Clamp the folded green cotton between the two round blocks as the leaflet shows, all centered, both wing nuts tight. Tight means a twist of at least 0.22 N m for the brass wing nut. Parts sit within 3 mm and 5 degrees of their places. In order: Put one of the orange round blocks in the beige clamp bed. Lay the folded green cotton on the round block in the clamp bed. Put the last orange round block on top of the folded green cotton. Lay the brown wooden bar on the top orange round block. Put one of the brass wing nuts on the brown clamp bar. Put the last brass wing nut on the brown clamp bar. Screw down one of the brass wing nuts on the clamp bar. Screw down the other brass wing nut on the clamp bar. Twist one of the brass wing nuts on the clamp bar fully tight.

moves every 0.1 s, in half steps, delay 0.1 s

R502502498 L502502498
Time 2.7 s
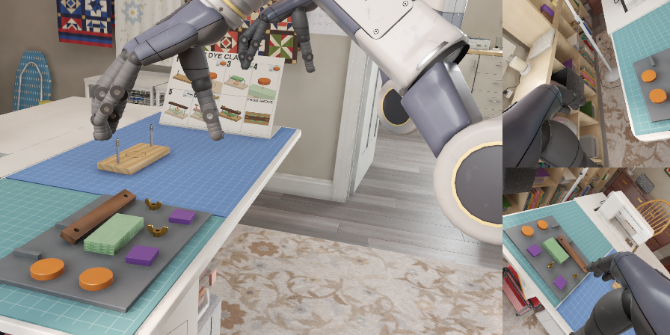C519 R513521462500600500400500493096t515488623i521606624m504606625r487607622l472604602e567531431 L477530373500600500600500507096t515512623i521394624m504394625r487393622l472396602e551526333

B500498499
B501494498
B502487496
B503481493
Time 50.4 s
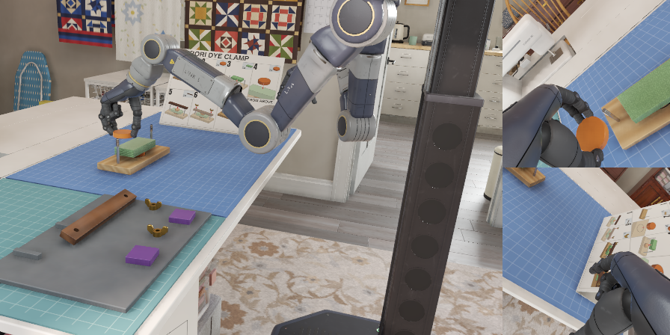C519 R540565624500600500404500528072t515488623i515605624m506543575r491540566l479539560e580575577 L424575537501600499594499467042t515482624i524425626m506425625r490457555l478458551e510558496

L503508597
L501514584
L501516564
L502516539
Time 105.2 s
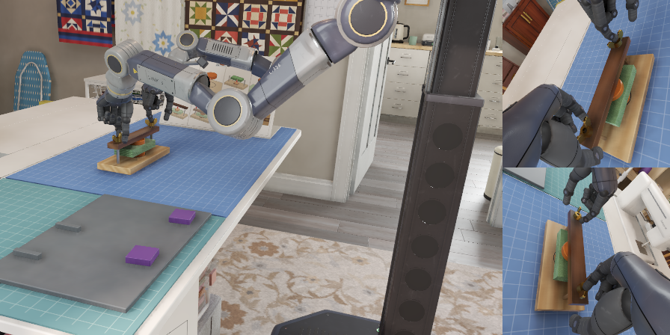C519 R436579587498600499432498427023t515520625i515573625m506543574r490540566l478539560e527545601 L424580538500600500548500413025t515479625i514422626m507457574r490460566l479461559e497552475

L521506468498498500500i501503500
L504506462500498498500i502505499
L486506460500498498500i502507499
L472504470i501508499
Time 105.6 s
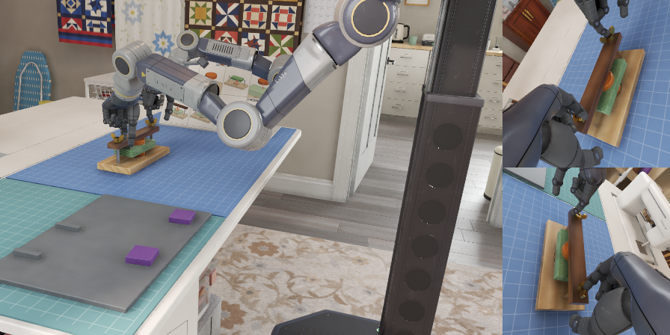C519 R436578587497600499432497427024t515520625i515574625m506543574r490540566l478539560e527545601 L426580531500600500550500413025t515480625i516423625m507457574r490460566l479461559e499555471

L460504484500498500500i500507499
L457504501500496500500
L461504519i499501500
L475504534500498500500i499498501
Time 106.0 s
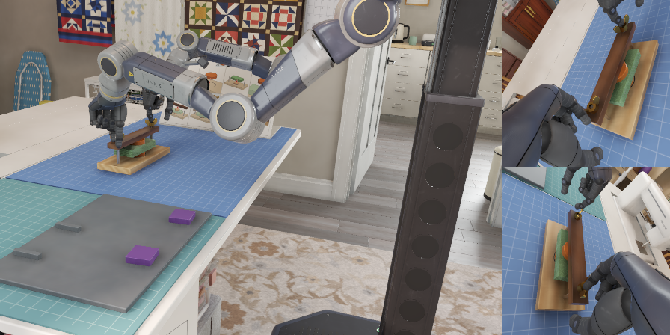C519 R436578587497600499432498427024t515520625i515573625m506543574r490540566l478539560e527545601 L418580530501600500551499414020t515480625i516433624m507457574r490460566l479461559e495550473

Ri499516501 L492504541500496502500i498495501
L510506539i498493501
L526506532500498500500i499493501
L537504518i500494501
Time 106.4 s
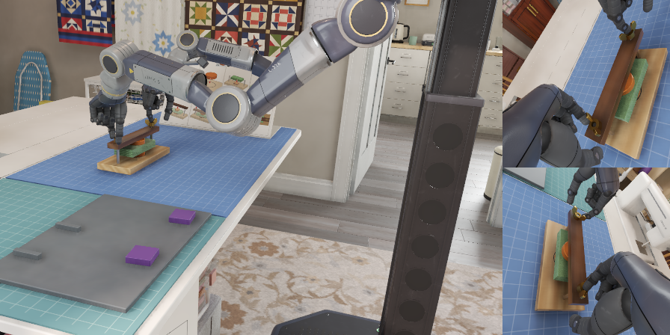C519 R436578586497600499432498427023t515520625i515573625m506543574r490540566l478539560e527545601 L419580538500600500553500415022t515479625i514428625m507457574r490460566l479461559e495550477

L541504498500498500500
L533504486
L518506483500498498500
L507506487i501505499
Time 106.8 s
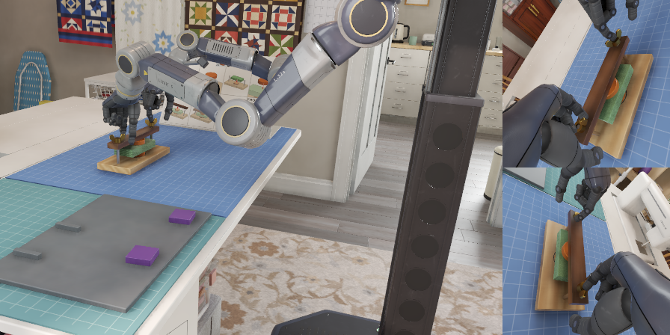C519 R436578587497600499432497427024t515520625i515573625m506543574r490540566l478539560e527545601 L426580536500600500555500416025t515479625i514421626m507457574r490460566l479461559e500555474

Li501506499
Li501507499
Li501506499
L498502498i501507499
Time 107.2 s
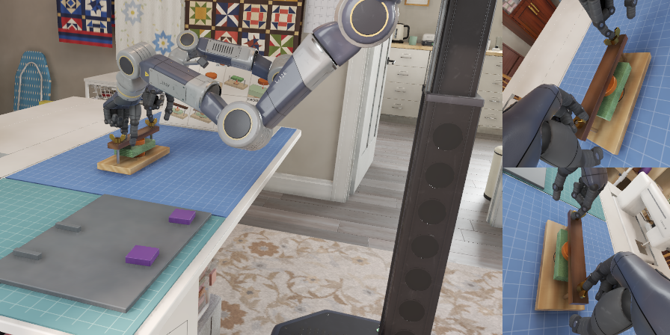C519 R436578587497600499432497427024t515520625i515573625m506543574r490540566l478539560e527545601 L427581536500600500555500416024t515480625i515424625m507457574r490460566l479461559e500555474

hold
L498502500
L494496507i501505500
Ri498516501 L491490512i500505500
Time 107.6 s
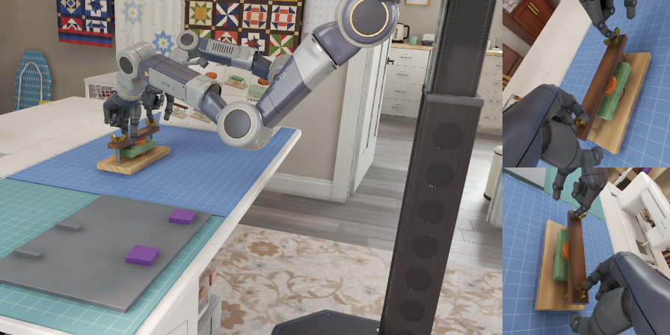C519 R436578587497600499432497427023t515520625i515573625m506543574r490540566l478539560e527545601 L426580536500600500555500416022t515480625i516428625m507457574r490460566l479461559e499555474

L490484508i500502500
L488482498i499498500
L482488488i500496500
L477500481
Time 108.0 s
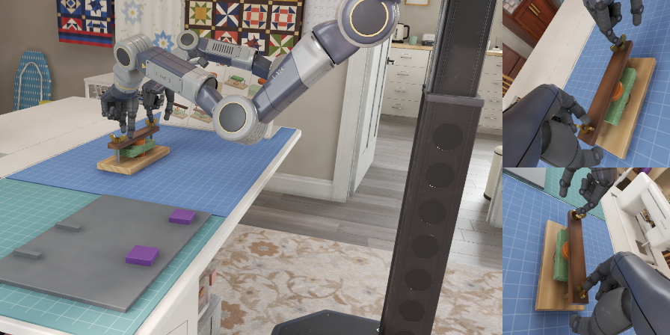C519 R436578587497600499432497427023t515520625i515573626m506543574r490540566l478539560e527545601 L424576536500600500555500416022t515480625i515429625m507457574r490460566l479461559e497552475

L482510486i500498500
Ri499517500 L493518496
L498524502
R502528500 L498528500
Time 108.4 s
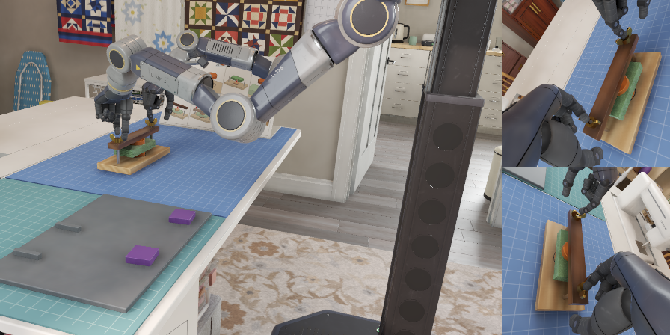C519 R436578587497600499432497427023t515520625i515573626m506543574r490540566l478539560e527545601 L422579534501600500555500416023t515479625i515427625m507457574r490460566l479461559e497552475

R502514498 L498528500
R500498498e492486509 L500534498
R497492495i499514500 L501534496i499498501
R498490491i499510499 Li499495502
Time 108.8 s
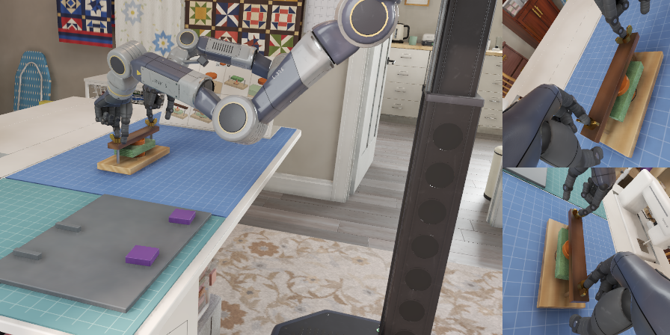C519 R437578587500600500431500427027t515520625i515581626m506543574r490540566l478539560e526543603 L421580536499600502554503416020t515479625i516432623m507457574r490460566l479461559e497553475

R508494481i499505499
R516502473i500502500 L506532491i498492503
R515512477i500499500 Li498491503
R509516488i501492500 Li498490503
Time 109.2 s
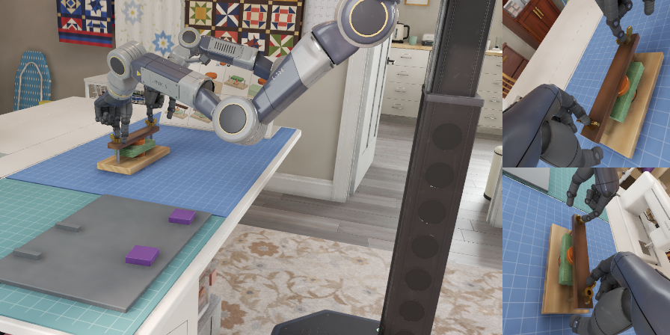C519 R439577583500600500431500427029t515520625i514584626m506543574r490540566l478539560e528545602 L421580535498600503554503416021t515479625i516431624m507457574r490460566l479461559e498553475

R503514496i501491500 Li498490502
R498508500i501493500 Li498489502
Li498488501
hold
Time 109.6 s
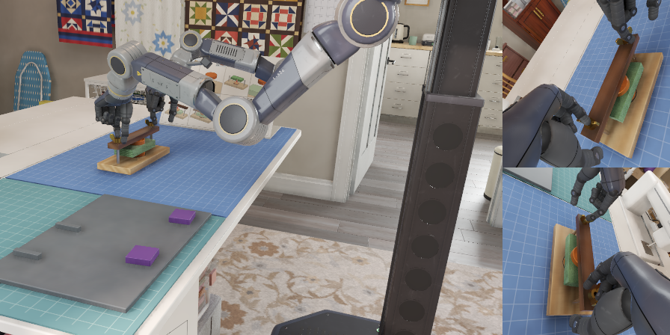C519 R440579582500600501431500427024t515520625i515574626m506543574r490540566l478539560e529547602 L421579535498600503554503416021t515479625i516430625m507457574r490460566l479461559e498553474

Ri500499500 Li498487501
Li498486501
R496504499 Li497486501
Li497485501
R496504499 Li497485501
Li497484501
hold
Li497483501
R496506499
R490508498498500500500 Li497482501
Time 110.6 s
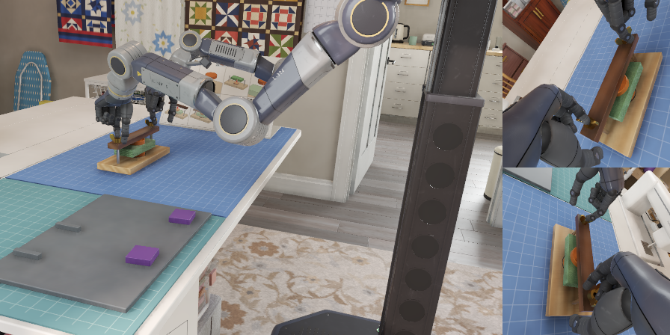C519 R439579582500600501431500427024t515520625i515574626m506543574r490540566l478539560e529547601 L421580535498600503554503416021t515479625i515429625m507457574r490460566l479461559e498553474

R480508498
R472506498 Li497481501
R468504508
R467502520 Li497480501
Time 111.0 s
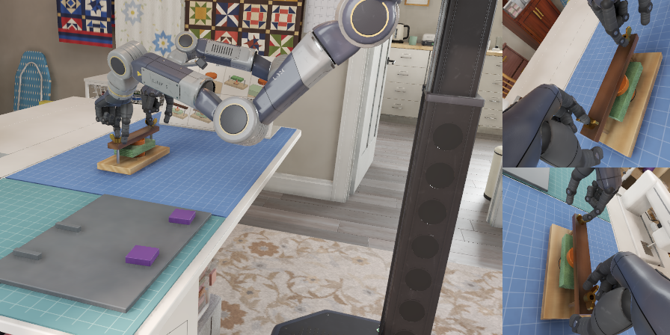C519 R435579582500600500432500427024t515520625i515574626m506543574r490540566l478539560e524542600 L421579535499600503554503416021t515479625i515429625m507457574r490460566l479461559e498553474

R477504532
R490504541 Li497480500
R508514540i499498499
R528512532500502500500
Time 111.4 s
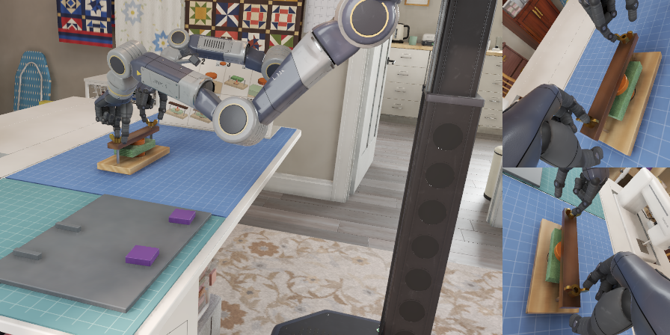C519 R432579589500600500432500427025t515520625i515576626m506543574r490540566l478539560e523539602 L421579535498600503554503416022t515479625i515428625m507457574r490460566l479461559e498553474

R535506517i500496499 Li497481500
R539506500i500494499
R532506482
R523506468500500498500i501495500 Li497480501
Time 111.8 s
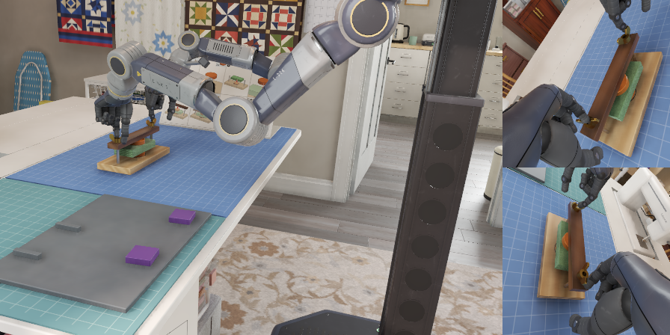C519 R439580591499600500431499428024t515520625i514574625m506543574r490540566l478539560e530547604 L421580535498600503554503416022t515479625i515428625m507457574r490460566l479461559e498553474

R508506463i501496500
R490506459
R474504468i501501500
R461508482i501503501
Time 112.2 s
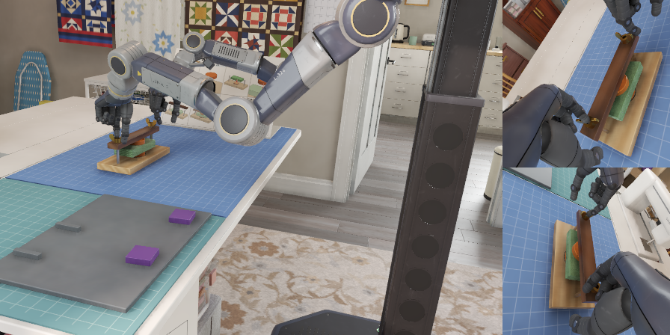C519 R440579583500600500431500428020t515520625i515567624m506543574r490540566l478539560e529547601 L422579534499600502554503416023t515479625i514426626m507457574r490460566l479461559e498553474

R459514500i500506501
R462514517i499507501 Li498482499
R472514529i498507501
R486514538500502502500i498506501 Li498483499
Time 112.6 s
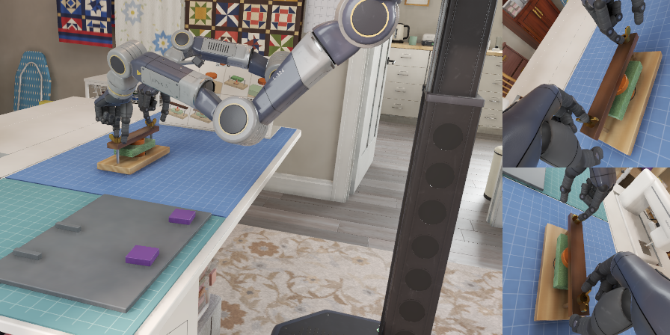C519 R432579584500600500431500427022t515520625i516571625m506543574r490540566l478539560e522540600 L421579535498600503554503416023t515479625i515426626m507457574r490460566l479461559e498553474

R502506541
R519512539 Li498484500
R534510525i499497499
R537504508i500495499
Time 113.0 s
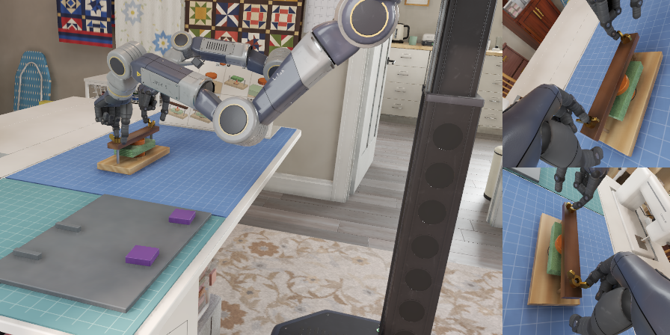C519 R434580591499600500430499428026t515520625i514579626m506543574r490540566l478539560e526543603 L421580535498600503554503416023t515480625i515426625m507457574r490460566l479461559e498553474

R535506489500500498500i501493499e531528510 Li498483501
R528504473i501493499
R516504462i502493500
R498506459i501496500
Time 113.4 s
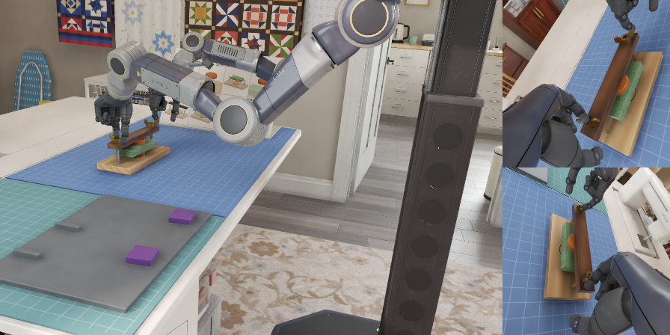C519 R441580588500600500430500429023t515520625i514573625m506543574r490540566l478539560e531548603 L421580535498600503554503416023t515480625i515427625m507457574r490460566l479461559e498553474

R479506463
R464504474500500500500i500502500
R459504492i500504501 Li498484502
R461514510i500506501 Li498485501
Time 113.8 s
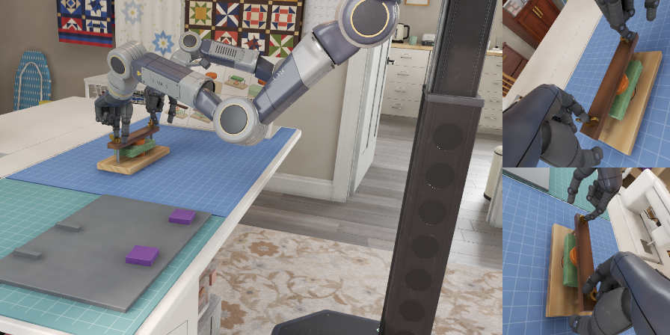C519 R437579582500600500430500428020t515520625i516567624m506543574r490540566l478539560e526545600 L421579534499600502554503416023t515480625i515426625m507457574r490460566l479461559e498553474

R470510525i499507501
R478504536500502500500i499506500
R493506542i498504500
R514514540 Li498485500
